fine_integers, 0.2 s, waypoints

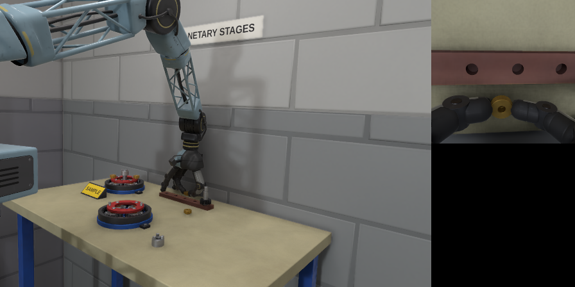R 857 -104 16, 5 7 -100, 36 93 8, 19, tips 0 -24 158, 30 100 174, 0 19 160, -30 99 175. Base. Camera -239 -569 348, 94 31 -11, 32 -95 5
85735,-10390,1618,5756,30505,1145,1912,0,-2381,15763,3034,10027,17363,0,1861,16024,-3034,9904,17455,0,0,0

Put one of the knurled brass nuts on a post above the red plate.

78902,-9567,5923,2572,31094,1079,508,0,-2085,15626,3034,9553,17615,0,1259,15792,-3034,9592,17611,-33,0,1
